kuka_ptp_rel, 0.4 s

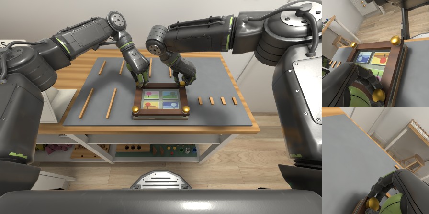R joints 108 8 -112 81 92 -107 149, 505 -96 71, 0 -1 -100, 13 -99 1, 17, tips 15 30 124, 24 61 125, 6 63 124, -10 43 56, -22 41 51. L joints 92 23 -91 60 128 -95 -95, 507 97 72, 1 0 -100, 70 71 1, 17, tips 14 -32 124, 25 -65 125, 6 -64 126, -10 -43 56, -22 -42 51. Torso joints 312. Base. Head 0 54. Camera 97 1 451, 59 0 -81, 0 -100 0

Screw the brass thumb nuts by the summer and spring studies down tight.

R: PTP_REL {A1 1.51, A2 -2.31, A3 -3.61, A4 -4.31, A5 6.38, A6 0.45, A7 4.01}
R: GRIP(24.4)
R: SET_thumb({thumb_x -1.3, thumb_y -23.6, thumb_z 6.3})
R: SET_index({index_x 1.7, index_y 13.2, index_z 2.8})
R: SET_middle({middle_x 0.0, middle_y 10.6, middle_z 2.4})
L: PTP_REL {A1 -0.05, A2 -3.48, A3 -0.02, A4 -4.88, A5 -0.75, A6 -5.80, A7 -7.45}
L: GRIP(24.4)
L: SET_thumb({thumb_x -1.1, thumb_y 22.9, thumb_z 6.8})
L: SET_index({index_x 2.1, index_y -16.7, index_z 3.5})
L: SET_middle({middle_x 0.4, middle_y -15.3, middle_z 4.6})
